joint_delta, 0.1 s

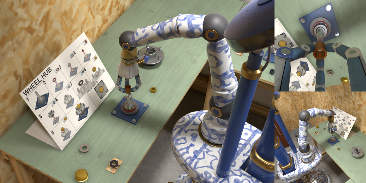R joints 1 10 23 111 -4 59 -114, 432 136 1002, 3 2 -100, -74 67 -1, 23, tips 0 -20 146, 17 9 146, -16 9 146. Torso joints 494. Base. Camera -353 988 2203, 45 -52 -73, -76 -65 0

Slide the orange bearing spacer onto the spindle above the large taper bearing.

R506506495501495507492485t500508497i491494496m509495496
